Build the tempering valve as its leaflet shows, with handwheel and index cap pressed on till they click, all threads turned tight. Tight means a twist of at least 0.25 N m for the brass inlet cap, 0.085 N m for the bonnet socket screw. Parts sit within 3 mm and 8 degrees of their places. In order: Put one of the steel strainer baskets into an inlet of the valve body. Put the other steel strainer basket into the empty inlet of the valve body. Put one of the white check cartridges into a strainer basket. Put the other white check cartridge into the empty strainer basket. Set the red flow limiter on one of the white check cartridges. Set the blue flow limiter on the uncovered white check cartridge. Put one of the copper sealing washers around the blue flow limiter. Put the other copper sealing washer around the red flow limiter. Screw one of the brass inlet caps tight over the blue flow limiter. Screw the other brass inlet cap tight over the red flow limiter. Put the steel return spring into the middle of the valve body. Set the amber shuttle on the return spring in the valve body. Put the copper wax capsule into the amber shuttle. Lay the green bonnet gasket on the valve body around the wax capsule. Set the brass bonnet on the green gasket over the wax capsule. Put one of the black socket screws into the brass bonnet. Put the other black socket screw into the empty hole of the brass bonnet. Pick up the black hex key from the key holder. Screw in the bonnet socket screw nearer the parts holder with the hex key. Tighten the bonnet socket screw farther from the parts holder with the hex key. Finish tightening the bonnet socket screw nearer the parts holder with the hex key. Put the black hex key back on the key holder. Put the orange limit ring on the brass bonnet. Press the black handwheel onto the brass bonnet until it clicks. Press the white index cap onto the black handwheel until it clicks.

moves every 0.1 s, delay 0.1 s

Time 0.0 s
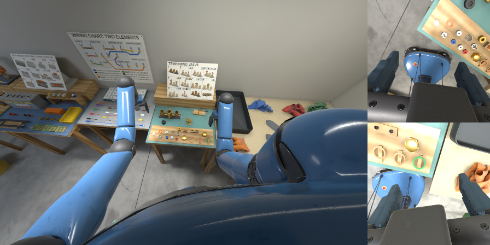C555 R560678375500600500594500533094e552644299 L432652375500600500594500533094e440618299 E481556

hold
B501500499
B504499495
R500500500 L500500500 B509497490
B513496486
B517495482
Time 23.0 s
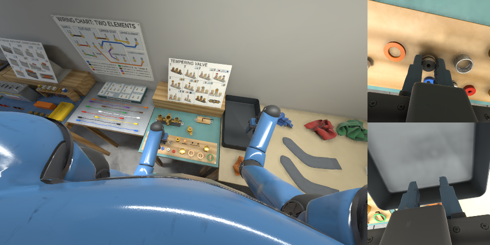C559 R614686343500600500598500482036e576641274 L463716335500600500598500483023e451650256 E511560

hold
L501492501
L503485505
L510482516
L516482528
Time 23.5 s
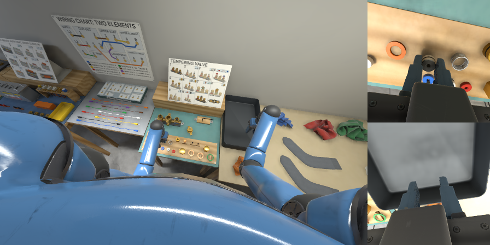C559 R614686343500600500598500482036e576641274 L464712337500600500598500483023e451650257 E511560

L520482536
L522482539
L523481539
L523481539
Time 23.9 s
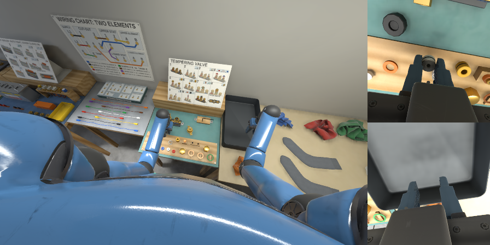C559 R614686343500600500598500482036e576641274 L474703355500600500598500483023e456648277 E511560

L523481539
L522481538
L521484536
L519489533
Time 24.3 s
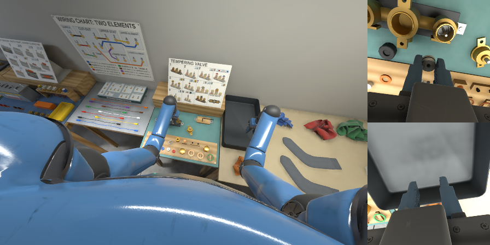C559 R614686343500600500598500482036e576641274 L484695372500600500598500483023e462642295 E511560

L513496523
L507501513
L503502505
L501501501
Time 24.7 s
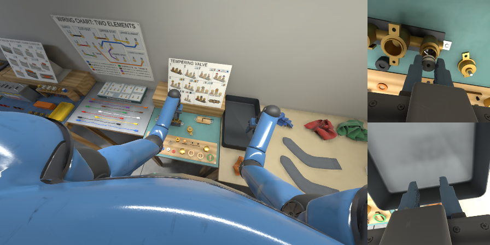C559 R614686343500600500598500482036e576641274 L488695379500600500598500483023e465638302 E511560

hold
hold
L500504500
L501509500
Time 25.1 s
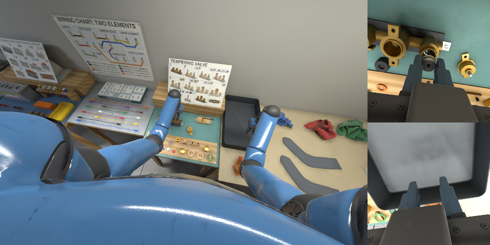C559 R614686343500600500598500482036e576641274 L488695379500600500598500483023e465638302 E511560

L501511500
L500510500
L499509500
L500507500500500500510
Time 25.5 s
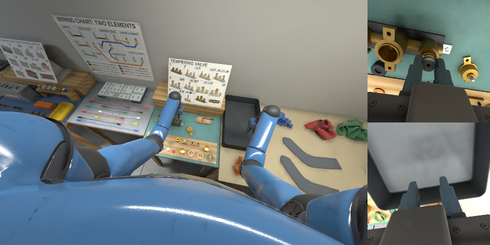C559 R614686343500600500598500482036e576641274 L488700379500600500598500482023e465638303 E511560

L500506500500500500509
hold
hold
hold
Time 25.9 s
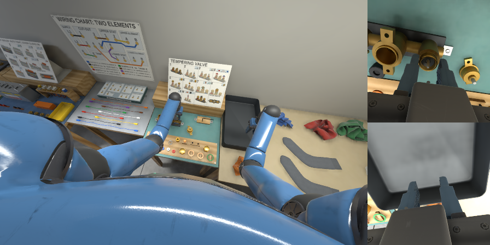C559 R614686343500600500598500482036e576641273 L488701379500600500598500482032e465638302 E511560

hold
hold
hold
hold
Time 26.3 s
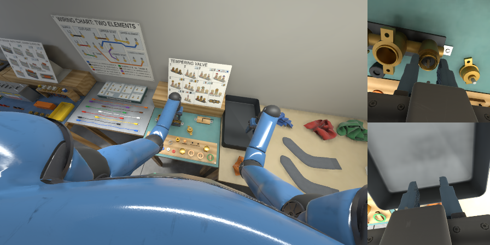C559 R614686343500600500598500482036e576641274 L488701379500600500598500482032e465638303 E511560

L500492499
L499484495
L495487483
L492495468
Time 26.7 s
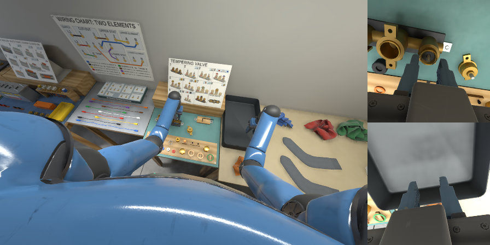C559 R614686343500600500598500482036e576641273 L487697375500600500598500482032e464640299 E511560

L489504457
L488510451500500500497
L487513449
L487515449
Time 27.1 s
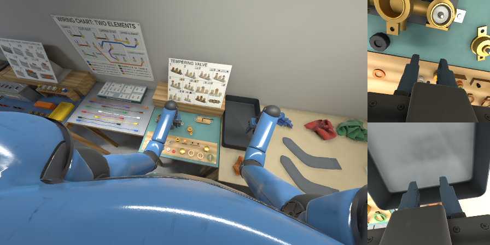C559 R614686343500600500598500482036e576641274 L482700355500600500598500483032e458648279 E511560

L488515449500500500497
L488515449
L488514451
L488513454
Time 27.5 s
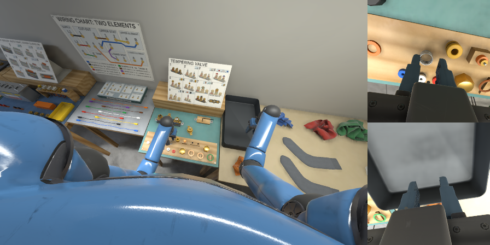C559 R614686343500600500598500482036e576641274 L477706333500600501598500483029e451650257 E511560

L491510464
L494507476
L497504488
hold
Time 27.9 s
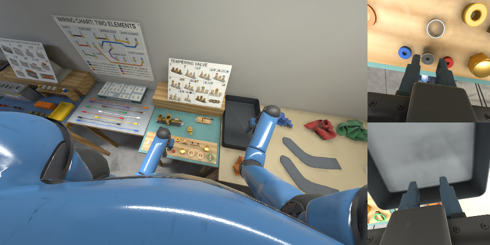C559 R614686343500600500598500482036e576641274 L474710322500600501598500483029e447649246 E511560

hold
hold
L499507500
L499514499500501500500
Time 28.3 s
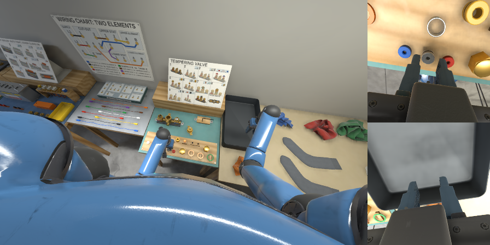C559 R614686343500600500598500482036e576641274 L474710322500600500598500483029e447649246 E511560

L500514499
L500510500
hold
L500501500
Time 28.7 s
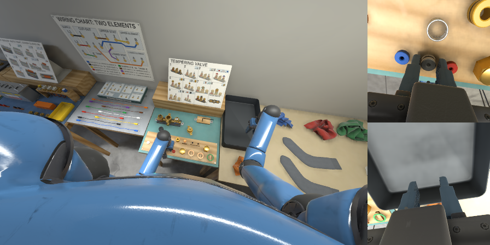C559 R614686343500600500598500482036e576641274 L474716321500600500598500482029e447649246 E511560

L500500500500500500491
hold
hold
hold
hold
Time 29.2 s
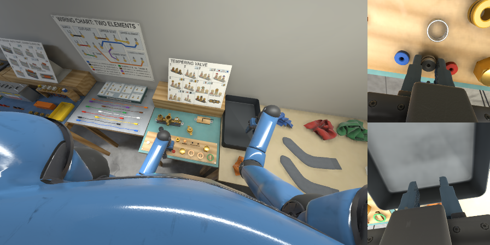C559 R614686343500600500598500482036e576641274 L474716322500600500598500482023e447649246 E511560

hold
hold
L500500499500500500496
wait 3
L499492503
L498484507
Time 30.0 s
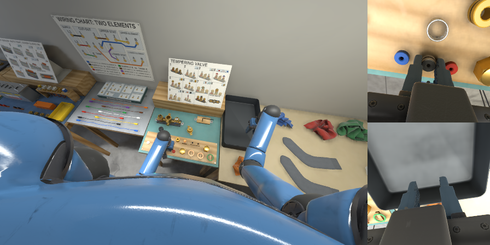C559 R614686343500600500598500482036e576641274 L474714322500600500598500482023e447649246 E511560

L494482520
L490484534
L487485543
L486485547
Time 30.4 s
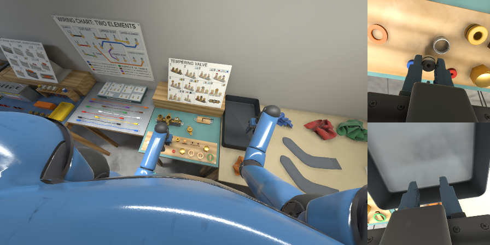C559 R614686343500600500598500482036e576641274 L471708332500600500598500482023e450650253 E511560

L486485548
L486485547500500500500
L486485547
L486486547
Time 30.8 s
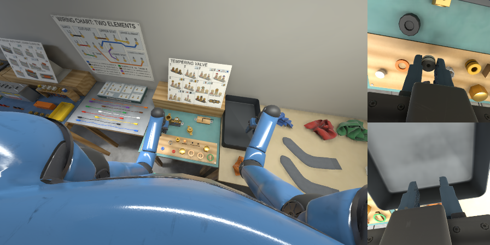C559 R614686343500600500598500482036e576641274 L463701356501600500598499482023e454648277 E511560

L486486547
L486485547
L486487544
L488490540
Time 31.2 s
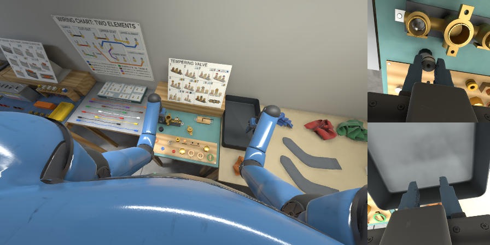C559 R614686343500600500598500482036e576641274 L458696374500600500598499482023e454644292 E511560

L492497528
L495502516
L498503507
hold
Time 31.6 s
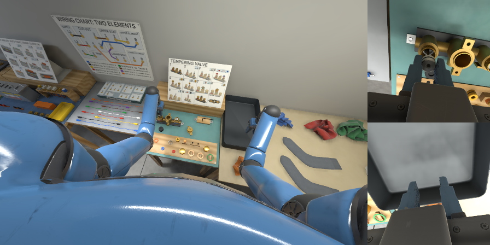C559 R614686343500600500598500482036e576641274 L454695385500600500598500482023e453637305 E511560

L500499499
hold
L500501499
L500505499
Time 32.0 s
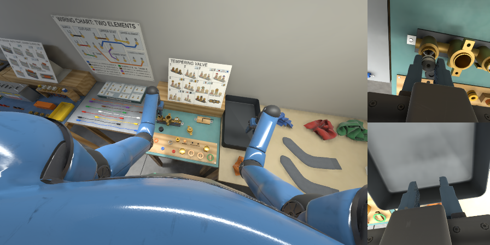C559 R614686343500600500598500482036e576641274 L454695385500600500598500482023e453637305 E511560

L500509499
L500510499
L500510499
L500509500
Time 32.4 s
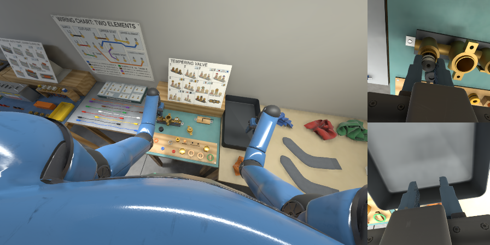C559 R614686343500600500598500482036e576641274 L454699385500600500598500482023e453637305 E511560

L500507500500500500510
L500503500500500500509
L500501500
L500500500
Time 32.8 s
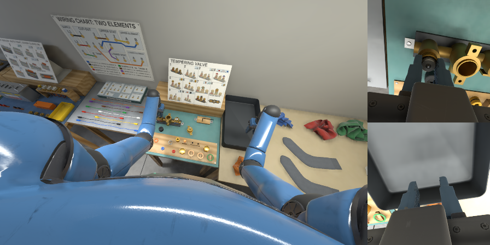C559 R614686343500600500598500482036e576641274 L454701385500600500598500482026e453637305 E511560

hold
hold
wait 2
L500492499
L501485497
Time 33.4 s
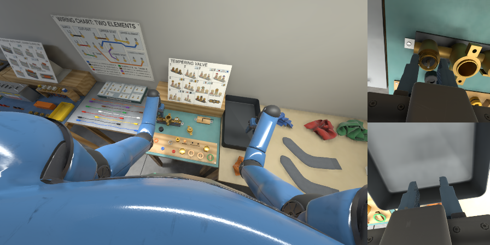C559 R614686343500600500598500482036e576641274 L454701385500600500598500482032e453637305 E511560

L505487488
L510493477
L515500466
L518505459500500500506
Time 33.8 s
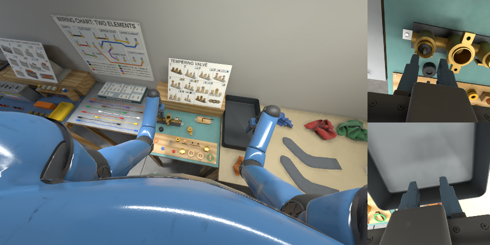C559 R614686343500600500598500482036e576641274 L457697379500600500598500482032e453640299 E511560

L519510456
L519511456
L518512456
L518512456
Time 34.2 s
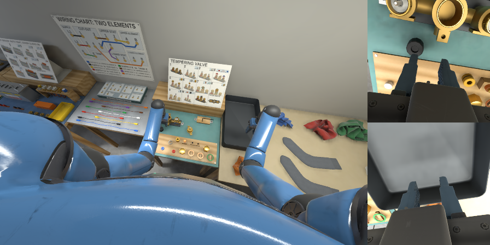C559 R614686343500600500598500482036e576641274 L465700361500600500598500482038e455647282 E511560

L519512456
L519511457
L519511457
L519512457
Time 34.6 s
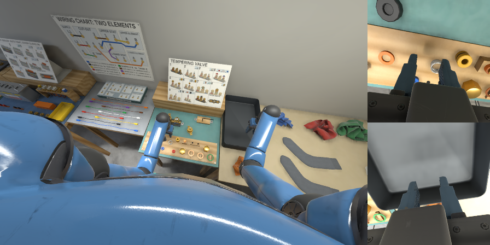C559 R614686343500600500598500482036e576641274 L474706339500600500598500482038e452650261 E511560

L518512458
L516510462
L512507471
L508505480
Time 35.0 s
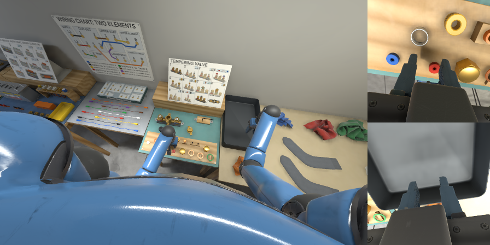C559 R614686343500600500598500482036e576641274 L481710324500600500598500482038e448650251 E511560

L504503490
hold
hold
hold
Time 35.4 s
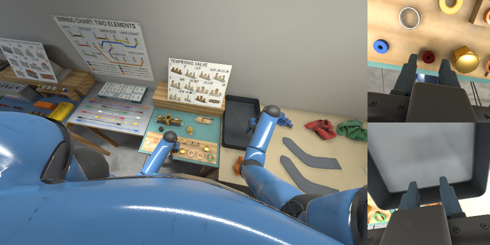C559 R614686343500600500598500482036e576641274 L484712318500600500598500482038e446649248 E511560

hold
L500507499
L500514499
L500514500
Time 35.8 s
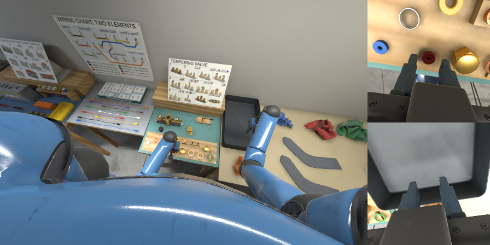C559 R614686343500600500598500482036e576641274 L483714318500600500598500482038e446649248 E511560

L500510500
L500505500
hold
hold
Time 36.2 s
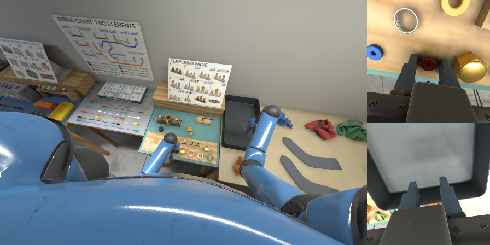C559 R614686343500600500598500482036e576641274 L483718318500600500598500482038e446649248 E511560

L500499500500499500482
hold
L500500500500500500500
hold
hold
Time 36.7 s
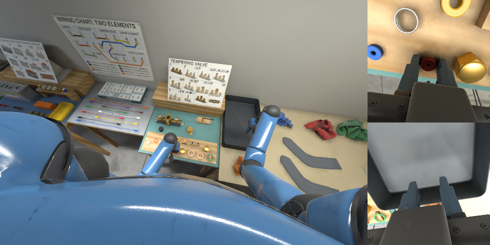C559 R614686343500600500598500482036e576641274 L483717318500600500598500482024e446649248 E511560

hold
L500500500500500500496
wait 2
L499492502
L498485505
L493484516
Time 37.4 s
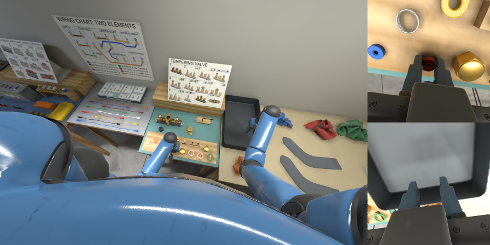C559 R614686343500600500598500482036e576641274 L483714319500600500598500482023e446649248 E511560

L487486529
L483487538
L482487542
L481487544
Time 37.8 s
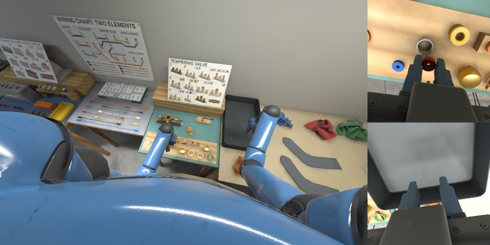C559 R614686343500600500598500482036e576641274 L477709332501600500598499482023e450650255 E511560

L481487544
L481487543
L481487543
L481487543
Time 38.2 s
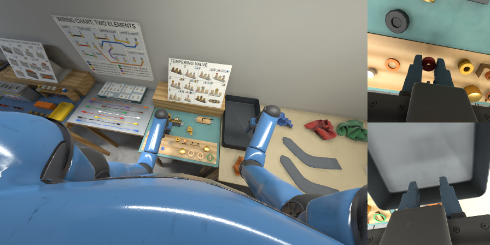C559 R614686343500600500598500482036e576641274 L469703352501600500598499482023e454649271 E511560

L482487543
L482487544
L481487543
L482489540
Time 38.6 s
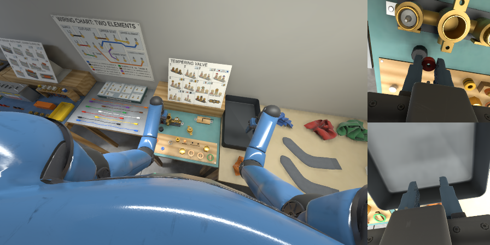C559 R614686343500600500598500482036e576641274 L459697373500600499598500482023e454643294 E511560

L485492534
L490497524
L494502514
L497503505
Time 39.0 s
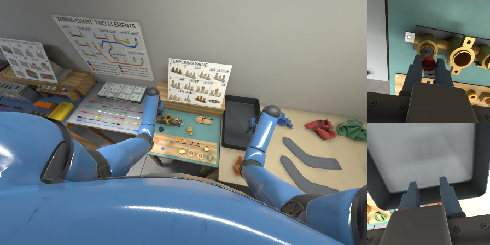C559 R614686343500600500598500482036e576641274 L455696384500600499598500482023e453638303 E511560

hold
hold
hold
L501505500
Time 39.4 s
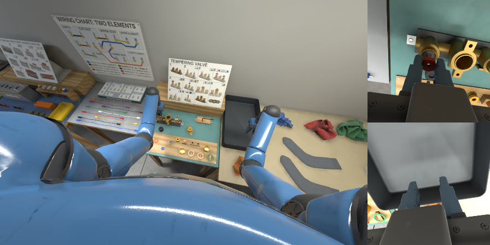C559 R614686343500600500598500482036e576641274 L454696385500600500598500482023e452638305 E511560

L501511501
L501511500
L501508500500500500510
L500505500500500500509
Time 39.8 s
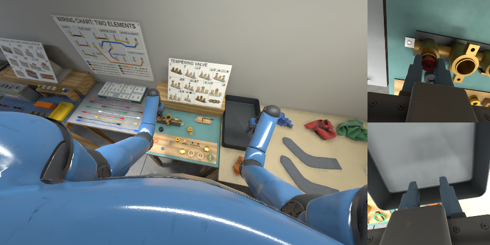C559 R614686343500600500598500482036e576641274 L455701385500600499598500482023e453637305 E511560

hold
hold
hold
L500500499
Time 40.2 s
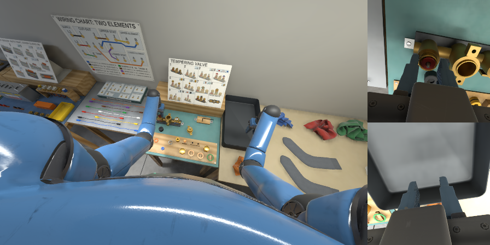C559 R614686343500600500598500482036e576641274 L455701385500600500598500482032e453637305 E511560

hold
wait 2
L500492499
L501485497
L502487487
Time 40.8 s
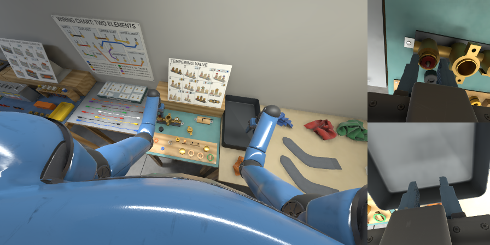C559 R614686343500600500598500482036e576641274 L455699384500600500598500482032e453638304 E511560

L503493475
L505501463
L506507456500500500506
L506512453
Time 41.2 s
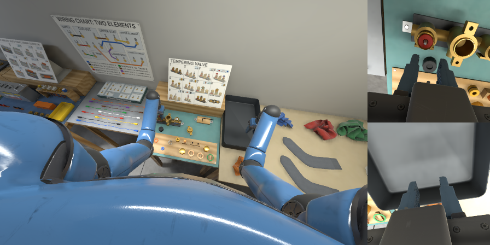C559 R614686343500600500598500482036e576641274 L457697372500600500598500482032e453645290 E511560

L506514453
L506514453
L506514453
L507514453
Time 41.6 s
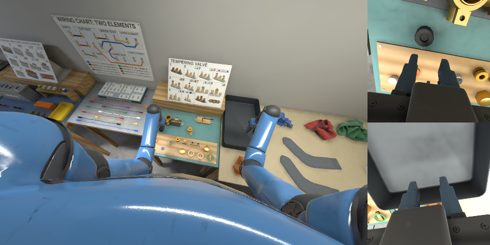C559 R614686343500600500598500482036e576641274 L459702354500600500598500482038e453649274 E511560

L507514453
L506513456
L505512459
L504509469
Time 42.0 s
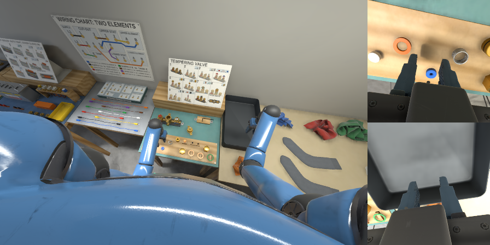C559 R614686343500600500598500482036e576641274 L462708334500600500598500482038e451650254 E511560

L503507479
L501504489
hold
hold
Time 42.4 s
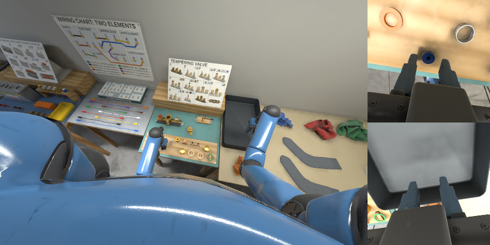C559 R614686343500600500598500482036e576641274 L463712323500600500598500482038e449649245 E511560

hold
hold
L500507500
L500514500
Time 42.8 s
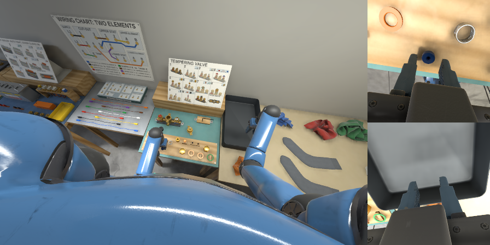C559 R614686343500600500598500482036e576641274 L463712323500600500598500482038e449649245 E511560

L500514500
L500510500
L500505499
hold
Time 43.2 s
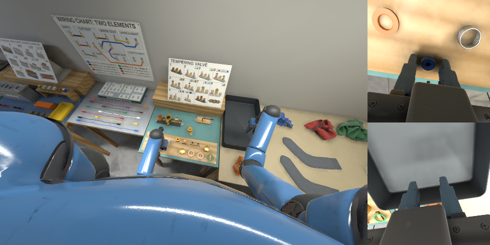C559 R614686343500600500598500482036e576641274 L463717323500600500598500482038e449649245 E511560

hold
L500500500500501500482
hold
hold
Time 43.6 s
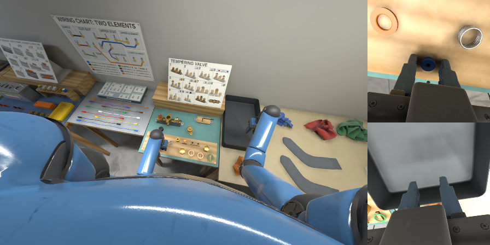C559 R614686343500600500598500482036e576641274 L463718323500600500598500481038e449649245 E511560

hold
hold
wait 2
L500500500500500500497
hold
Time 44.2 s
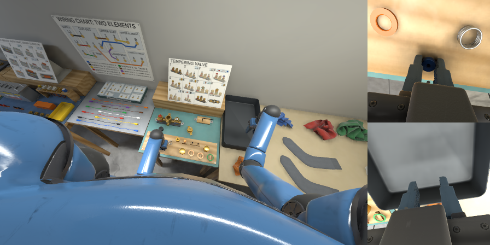C559 R614686343500600500598500482036e576641274 L463718323500600500598500481023e449649245 E511560

hold
L501493502
L502486505
L507483516
L513484529
